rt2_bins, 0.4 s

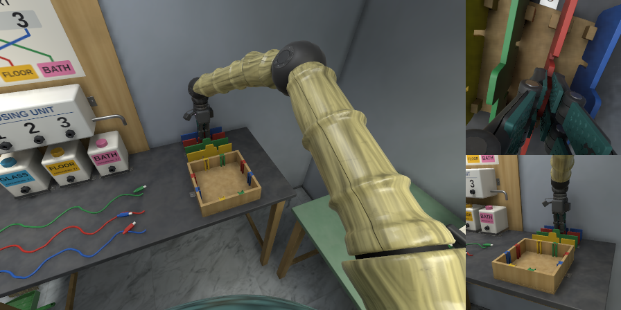R 950 -1 857, 0 0 -100, 98 21 0, 5. Camera 133 -13 1460, 73 -11 -67, -15 -99 0

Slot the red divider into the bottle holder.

0 129 128 149 128 128 128 254
